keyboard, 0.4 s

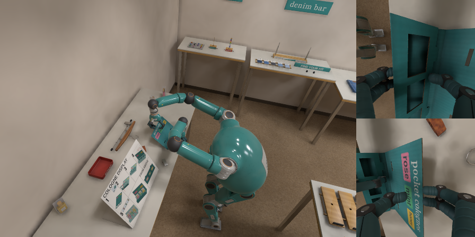R -96 1204 1216, 12 99 -3, -95 13 28, 26, tips 0 -24 129, 12 20 128, -12 20 129. L 62 1298 1163, -14 99 3, -95 -14 28, 48, tips 0 33 131, 12 -32 131, -12 -32 131. Base. Camera 1307, 4 67 74, 100 -6 0

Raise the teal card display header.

R> d33 r34 s9 k1 l3 x2 index 0 2 1 middle 0 3 1 L> x15 index 0 1 0 middle 0 1 0
